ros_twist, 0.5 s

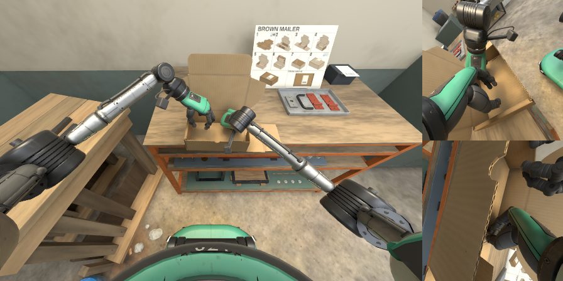R 558 -113 16, 38 -54 -75, 62 75 -23, 0, tips 14 34 124, 19 46 122, 5 50 123, -12 50 120, -28 51 109. L 512 42 84, 0 2 -100, 5 100 2, 32, tips 15 -23 124, 24 -70 126, 6 -70 125, -10 -40 66, -22 -39 59. Base. Head 0 46. Camera 134 0 495, 59 0 -81, 0 -100 0

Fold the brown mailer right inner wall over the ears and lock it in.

right_twist: {linear: {x: 0.000, y: 0.000, z: 0.000}, angular: {x: 0.00, y: 0.00, z: 0.00}}
right_gripper: {position: 0.000}
right_thumb: {thumb_x: 0.000, thumb_y: 0.000, thumb_z: 0.000}
right_index: {index_x: 0.000, index_y: 0.000, index_z: 0.000}
right_middle: {middle_x: 0.000, middle_y: 0.000, middle_z: 0.000}
right_ring: {ring_x: 0.000, ring_y: 0.000, ring_z: 0.000}
right_little: {little_x: 0.000, little_y: 0.000, little_z: 0.000}
left_twist: {linear: {x: 0.002, y: -0.017, z: -0.147}, angular: {x: 0.00, y: 0.00, z: 0.00}}
left_gripper: {position: 0.032}
left_thumb: {thumb_x: 0.000, thumb_y: 0.000, thumb_z: 0.000}
left_index: {index_x: 0.000, index_y: 0.000, index_z: 0.000}
left_middle: {middle_x: 0.000, middle_y: 0.000, middle_z: 0.000}
left_ring: {ring_x: 0.000, ring_y: 0.000, ring_z: 0.000}
left_little: {little_x: 0.000, little_y: 0.000, little_z: 0.000}
cmd_vel: {linear: {x: 0.000, y: 0.000}, angular: {z: 0.002}}
head: {pan: 0.00, tilt: 0.00}
